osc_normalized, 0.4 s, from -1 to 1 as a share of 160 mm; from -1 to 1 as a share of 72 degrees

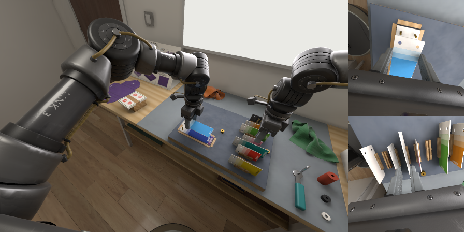R 497 -269 929, -4 3 -100, 90 -44 -5, 18. L 577 -2 892, 4 -3 -100, 90 -44 5, 57. Base. Camera 131 12 1352, 72 11 -69, 15 -99 0

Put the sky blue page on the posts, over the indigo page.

[-0.001, -0.013, -0.109, -0.013, -0.018, 0.010, 0.68, 0.018, 0.032, -0.096, 0.015, 0.017, 0.013, 0.03, 0.000, 0.000, 0.000]
